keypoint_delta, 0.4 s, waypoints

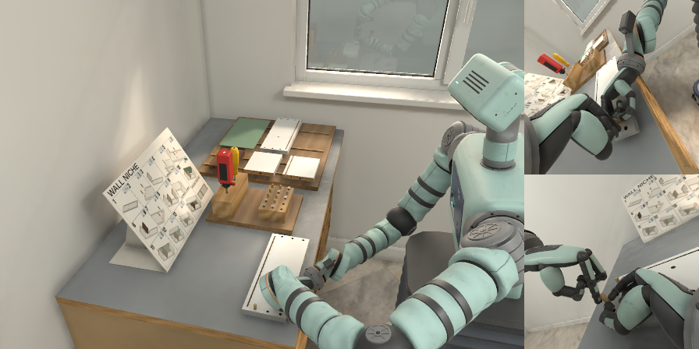R 32 875 762, -35 22 -91, -93 4 37, 0, tips 15 30 91, 16 46 91, 5 37 57. L 30 858 751, 0 100 0, 9 0 -100, 0, tips 18 -37 68, 14 -40 105, 5 -36 62. Base. Camera 912, -1 52 85, 100 2 0

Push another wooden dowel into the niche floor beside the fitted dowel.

R499501499505500498497501502t500502499i500498499m500500500 L499502499t500499500i500499501m500500501 B500500500
